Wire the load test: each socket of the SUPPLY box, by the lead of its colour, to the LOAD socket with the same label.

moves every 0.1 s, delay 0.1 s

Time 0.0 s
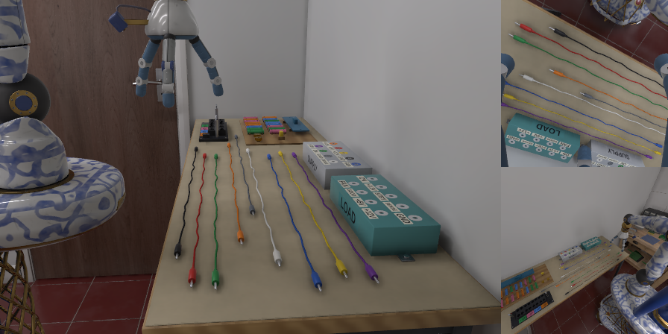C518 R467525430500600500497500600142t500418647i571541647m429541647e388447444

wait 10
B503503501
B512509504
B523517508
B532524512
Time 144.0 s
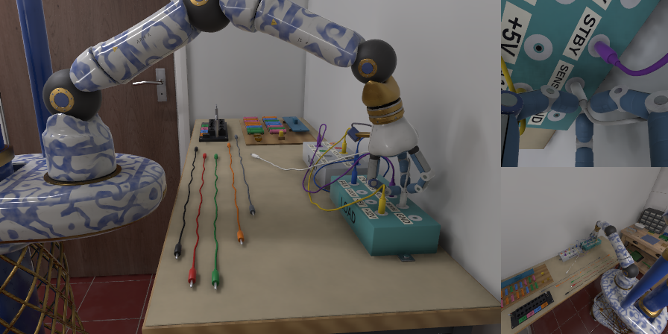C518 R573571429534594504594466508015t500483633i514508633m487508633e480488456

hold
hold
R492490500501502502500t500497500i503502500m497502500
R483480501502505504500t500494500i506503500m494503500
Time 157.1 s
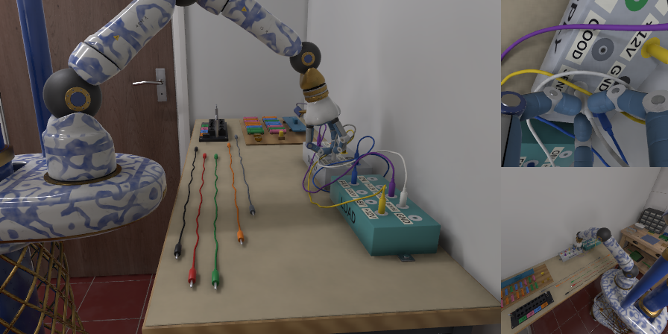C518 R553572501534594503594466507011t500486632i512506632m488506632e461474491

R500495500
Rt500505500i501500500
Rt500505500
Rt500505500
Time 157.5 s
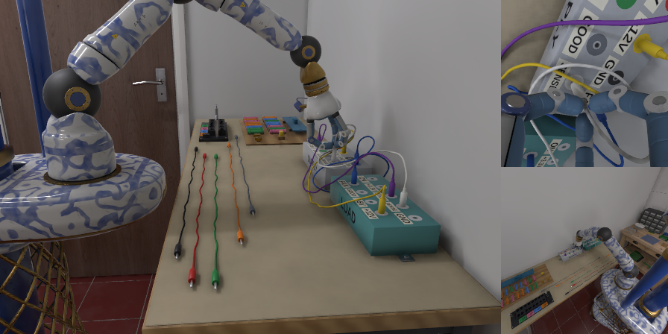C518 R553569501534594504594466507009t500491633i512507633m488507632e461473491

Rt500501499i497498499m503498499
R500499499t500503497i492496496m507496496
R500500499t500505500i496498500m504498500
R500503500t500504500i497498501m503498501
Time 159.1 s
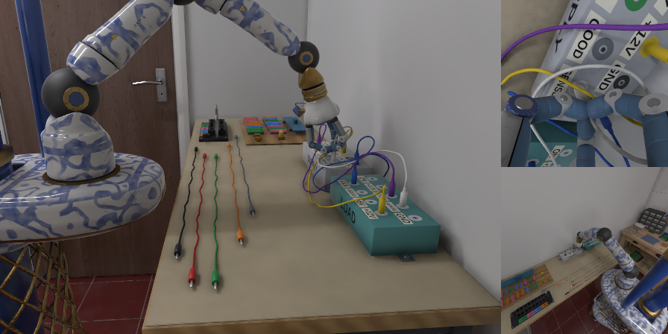C518 R553572501535594504593465507000t500497631i507505630m493506630e461474491

R501498500t500488502i506503503m494502503
R501495500t500491502i506503503m494503503
R501495500m497502502
R500497500t500499501i501500501m499501501
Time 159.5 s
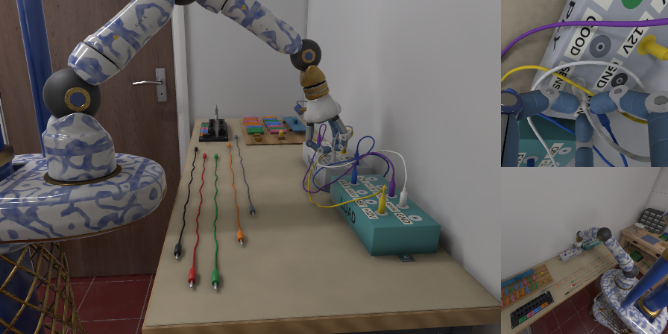C518 R553571501534594503594466507015t500484632i513508632m487508632e461474491

Rt500501500
Ri499500500m501500499
hold
R499498500t500497500i502501500m498501500
R492490500498497501500t500493500i506503500m494503500
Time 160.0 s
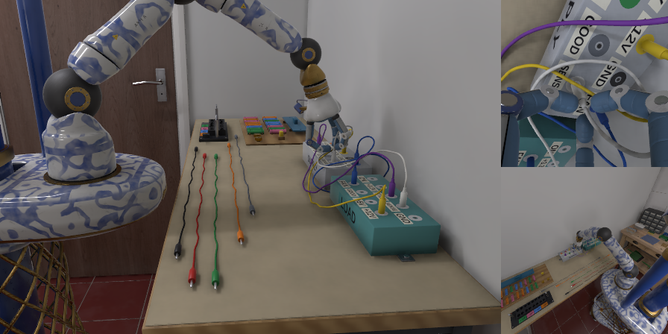C518 R553571501534594503594466507015t500484632i513508633m487508632e461473491

R482480498496492503500t500494500
R471470490493486507500
R463466480489481510500
R460471468487477511500
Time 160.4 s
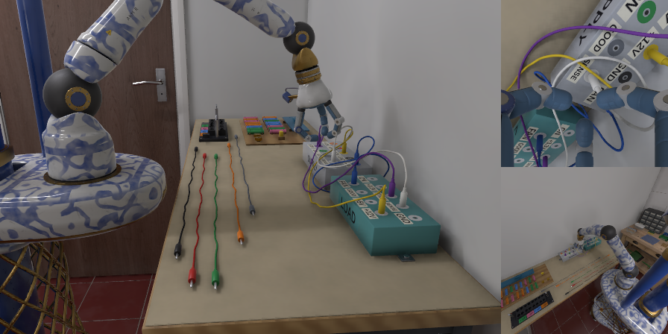C518 R544561498528596501593473524028t500478632i519511633m481511633e455467488

R460479460486474512500
R462488453486474513500
R464494450485474514500
R465500450485474513500
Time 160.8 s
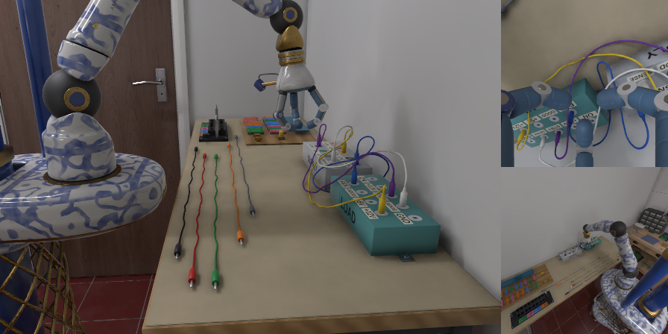C518 R527553480514598489580496560028t500478632i519511633m481511633e446459480

R465506450486475513500
R465513451486475513500
R465518451486476512500
R466522453486477511500
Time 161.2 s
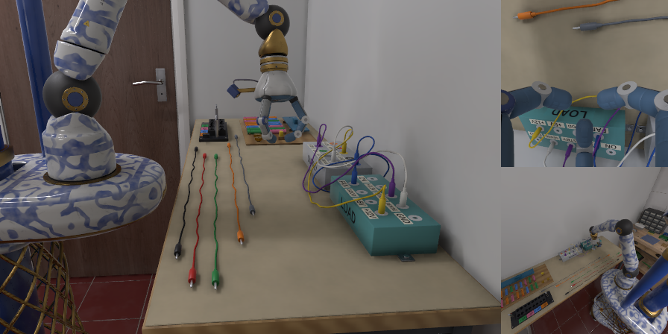C518 R512557458505596472550522584028t500478632i519511633m481511633e441455474

R467527454487477511500e500500501
R469532456487477511500
R471535460488478511500
R477537470490481509500
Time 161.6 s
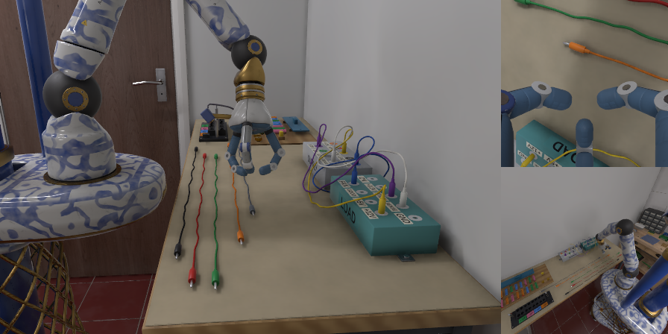C518 R499569438503589455515544589028t500478632i519511633m481511633e440454474

R485536481492485507500
R492530491494490505500
R497522496496494503500
R499512499
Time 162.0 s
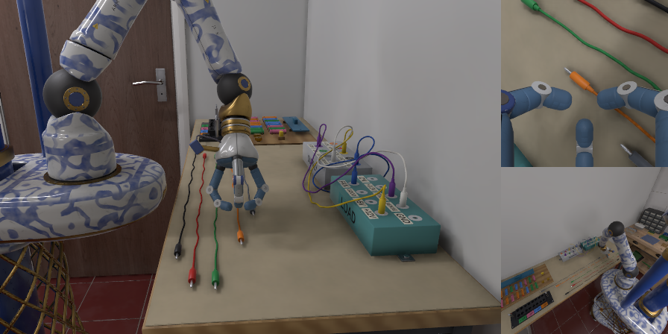C518 R493583430504584447494554584028t500478632i519511633m481511633e450460479

hold
hold
hold
R501501497
R501503493
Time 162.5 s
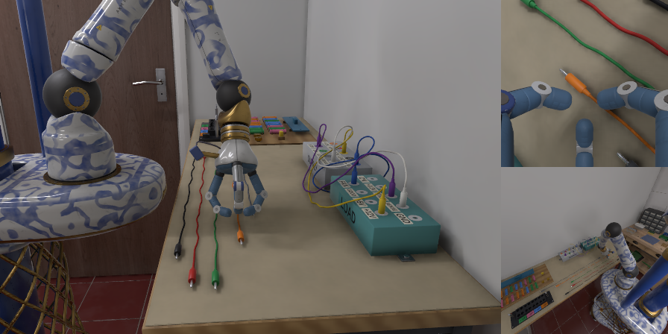C518 R493585430505584446492554584028t500478632i519511633m481511633e452463482

R502506490
R502507488
R502508487500500499500
R501509487
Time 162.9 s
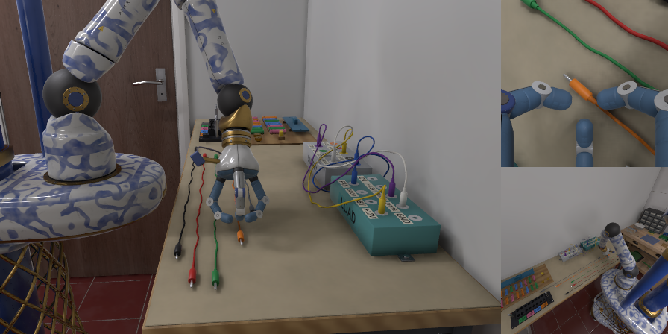C518 R494587426504584446492554584028t500478632i519511633m481511633e455465481

R501508491
R501507495
R500508498
R500508499
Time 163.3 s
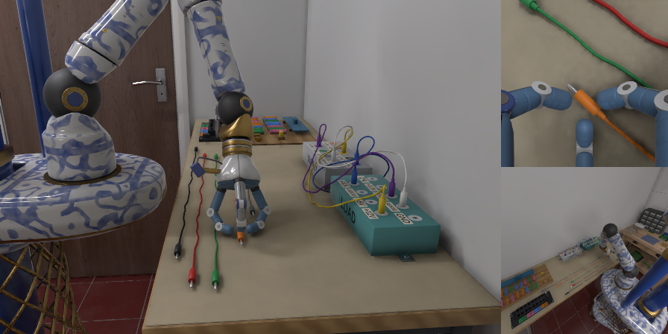C518 R495591422505584446493554584028t500478632i519511633m481511633e459468481

R500505500
Rt500506500i496500501m504499501
Rm504500501
Ri495500501m504500501
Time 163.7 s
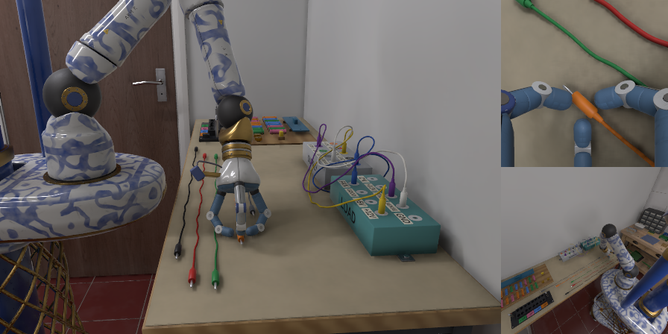C518 R495592423505584446493554584025t500479633i519508632m481509632e460469482

Rt500504500i495500501m505500501
Ri495500500
Rt500504500i495500500m505500500
Rt500499500i495500500m505499500
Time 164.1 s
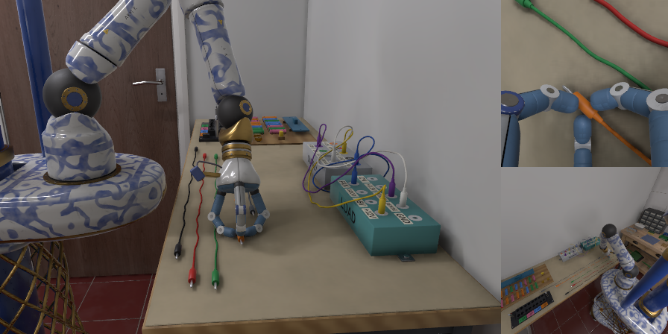C518 R495592422505584446493554584015t500485632i515506633m485506633e460469482

Rt500498500i495499500m505499500
Rt500499500i499501500m501501500
Rt500502499i497500498m503500498
Rt500505498i494499496m506499496
hold
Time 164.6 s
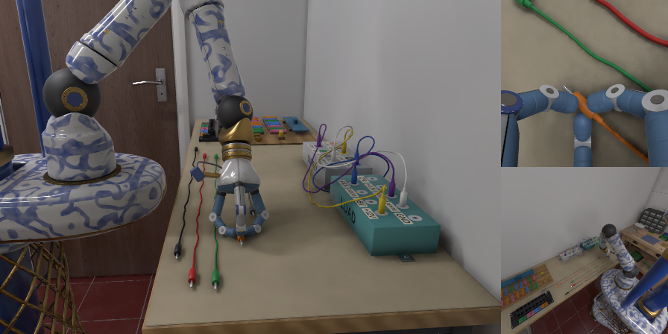C518 R495592423505584446493554584011t500485632i512504632m488505632e461469482

hold
Ri493498496m507498496
Rm508498495
Ri492498495
hold
R500501499
R500498499
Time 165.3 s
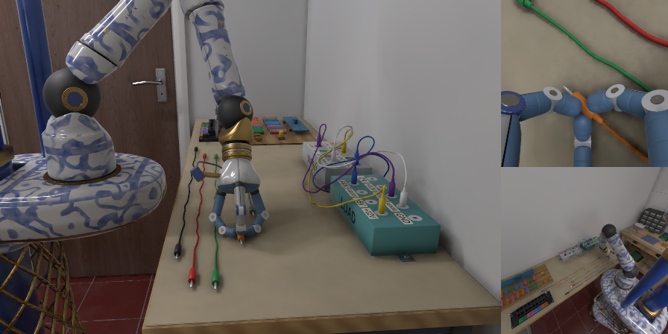C518 R495592423505584446493554584009t500488630i512504632m488505632e461469482

R500493499
R500489499i491498495m508498495
R500484500501503498500t500500501
R500477500505508495500
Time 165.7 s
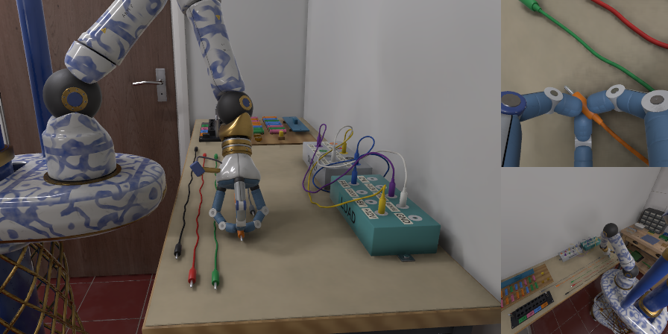C518 R495589422505584446494554584008t500489630i512505632m488505632e459467481

R500471499510513492500i492499495
R499468498514518488500m508499495
R500470498517522485500
R499475498518523485500i492499494
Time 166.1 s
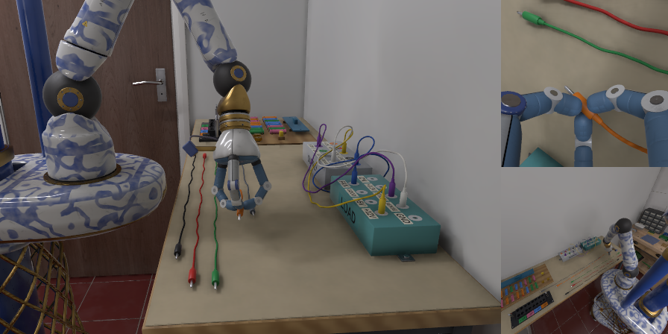C518 R495577422508591459520539590009t500488631i512505632m488506632e446457469

R501479499518523485500
R504482501518523485500
R512484504518523485500m508498495
R524485508518523484500
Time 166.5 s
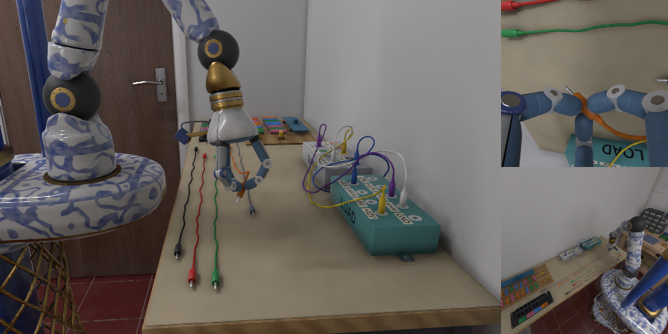C518 R496568423518596480556506583009t500488631i512505632m488506632e433451459

R537485513517522485500
R547486519516520487500
R554489522514517488500
R557491523511514490500
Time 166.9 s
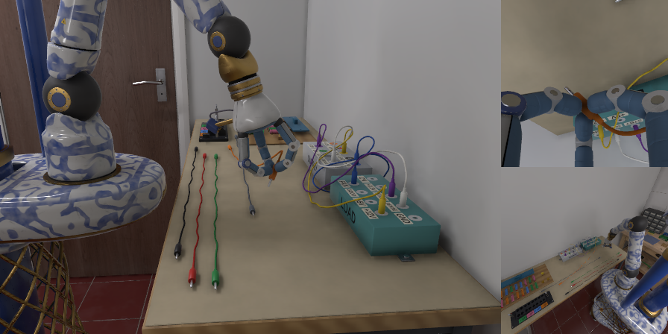C518 R514562430534594496577475559009t500488631i512505632m488506632e433451456

R557492524510512491500i491499494
R557493524509511492500
R558495524508510492500t500500501e531515509
R558497524508510492500
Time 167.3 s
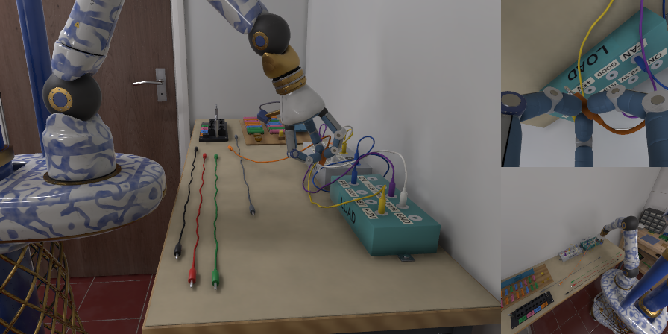C518 R538558440545589502582458540009t500488631i512505632m488506632e444455457

R558500525508510492500
R557504524508511491500m508499495
R550512521508511491500
R538521517508510492500
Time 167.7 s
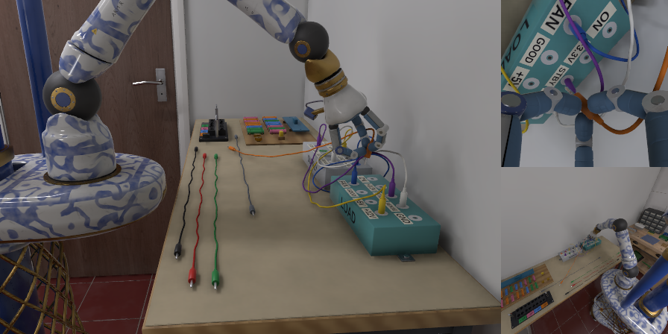C518 R563558451555584504581446521009t500488631i512505632m488506632e458464462

R523525510506508494500
R509525505504505496500
R501518502502503497500t500504498i492496495m508496495
R499509500
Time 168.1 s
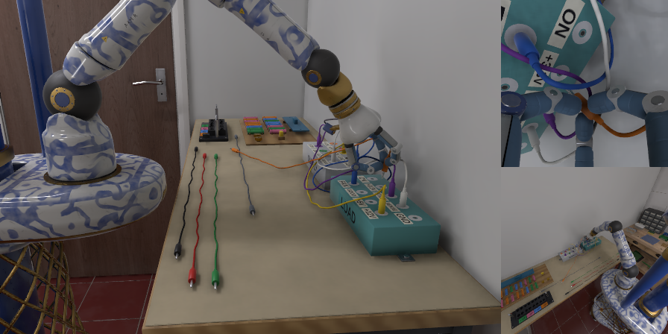C518 R571568455561579505579439507009t500488631i512506632m488506632e467471461

hold
Ri491497495
Rm508496495
hold
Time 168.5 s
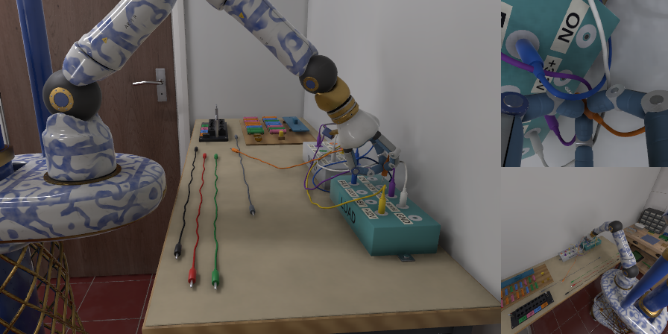C518 R571569455562578505578438507007t500491630i512505633m488506632e467472459

hold
hold
hold
R501504502
R502507504
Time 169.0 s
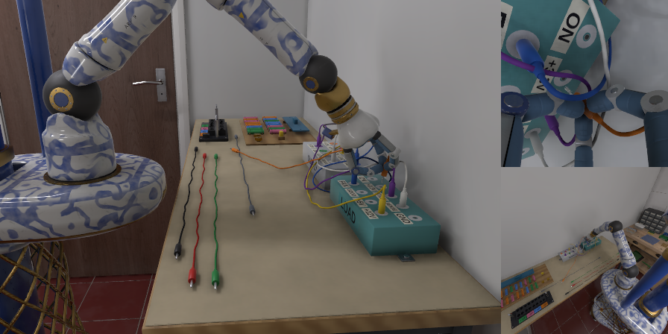C518 R571569455562578505578438507007t500491629i512504633m488506633e467472459

R502505503
hold
R500502500
R500503500
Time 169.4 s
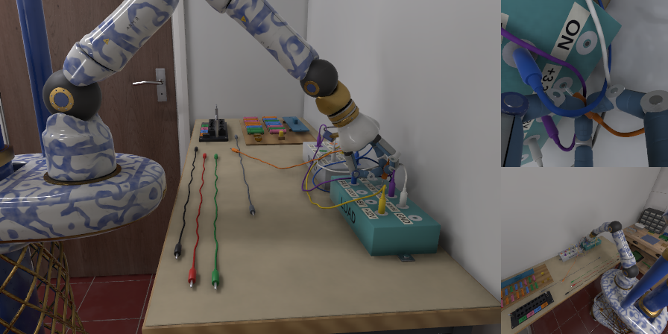C518 R572571456562578505578438507007t500491629i512504633m488506633e468473459

R500504500
R499503500
R499502500
hold
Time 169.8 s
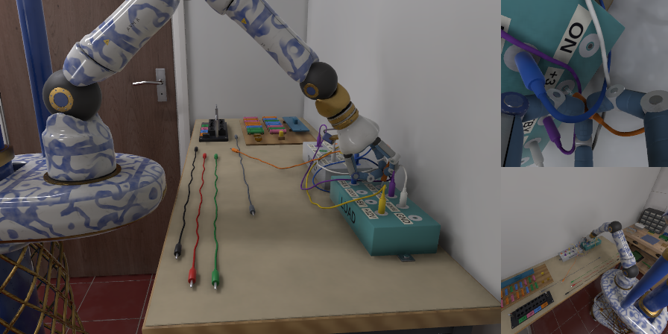C518 R572572456562578505578438507007t500491629i512504633m488506633e469473459

hold
hold
R499500500500500506500
R498500499500500512500
R498499500499500514500
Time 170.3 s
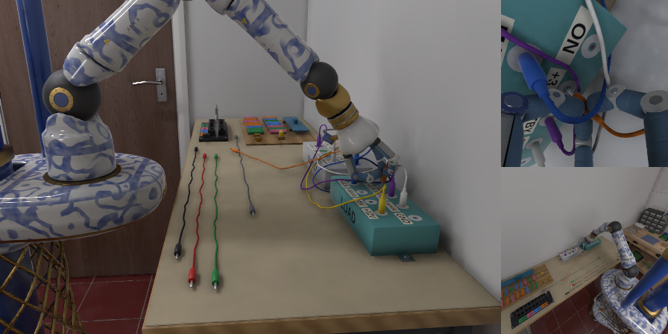C518 R571572455559580505580441507007t500491629i512505633m488506633e469474461

R498498498499500514500t500501500i491497494
R498498499499500514500m509496495
R497499499499500513500
R498500499499500509500
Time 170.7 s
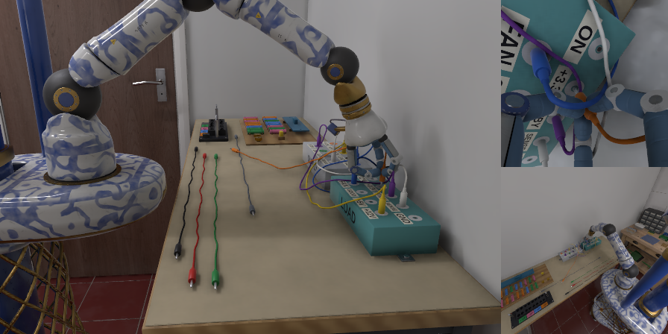C518 R570572455541591504591459508006t500492630i512504633m488505633e473479469

Ri490497494
Rt500502499
hold
hold
